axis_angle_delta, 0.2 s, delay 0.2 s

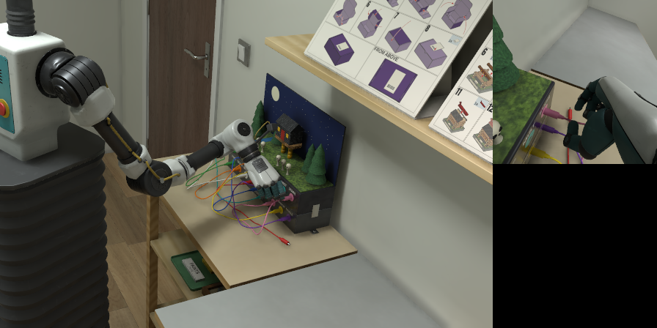R 479 -487 122, 30 -24 -92, -45 -89 8, 9, tips 17 31 106, 18 64 108, 6 44 75, -10 41 66, -21 39 59. Base. Camera -877 -1298 1067, 73 50 -47, 60 -80 8

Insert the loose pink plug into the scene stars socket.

position: -3.2 -1.0 1.6; rotation: -0.23 0.53 0.82 33.4; gripper: 0.9; thumb: 0.0 0.0 0.0; index: 0.0 0.0 0.0; middle: 0.1 0.0 0.0; ring: 0.0 0.0 0.0; little: 0.0 0.0 0.0
